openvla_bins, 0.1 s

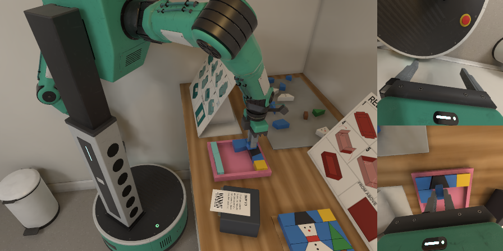R 236 61 935, 5 77 63, 18 61 -77, 18. L -465 174 1597, 5 78 63, -99 11 -6, 110. Base. Camera 1593, -5 -77 -63

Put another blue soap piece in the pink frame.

112 138 117 128 131 131 29 128 128 128 128 128 128 255 128 128 128
